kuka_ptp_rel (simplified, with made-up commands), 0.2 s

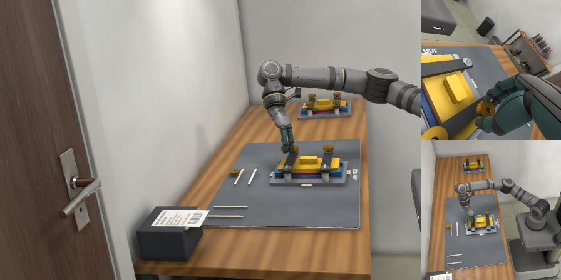R joints 49 77 98 65 -43 100 -83, 504 -10 858, 0 0 -100, -32 95 -1, 22, tips 13 22 104, 21 56 105, 5 57 105. Torso joints 388. Base. Camera 285 1287 1338, 30 -90 -31, -95 -27 -14

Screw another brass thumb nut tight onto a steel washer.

PTP_REL {A1 -6.54, A2 -0.23, A3 -1.32, A4 -4.22, A5 -0.51, A6 4.85, A7 -7.43}
GRIP(7.0)
